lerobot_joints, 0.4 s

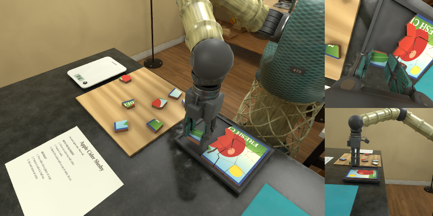R joints 125 29 54 87 -58 -77 46, 828 -146 67, 0 0 -100, 3 100 0, 42. Torso joints 592. Camera 1184 5 505, -58 -46 -68, -62 78 0
{"j1.pos": 124.9, "j2.pos": 29.4, "j3.pos": 54.0, "j4.pos": 86.8, "j5.pos": -58.2, "j6.pos": -76.9, "j7.pos": 45.7, "grip.pos": 38, "t1.pos": 592.0}

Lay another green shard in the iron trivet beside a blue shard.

{"j1.pos": 123.9, "j2.pos": 27.2, "j3.pos": 53.4, "j4.pos": 84.9, "j5.pos": -57.6, "j6.pos": -75.4, "j7.pos": 52.9, "grip.pos": 34, "t1.pos": 593.0}
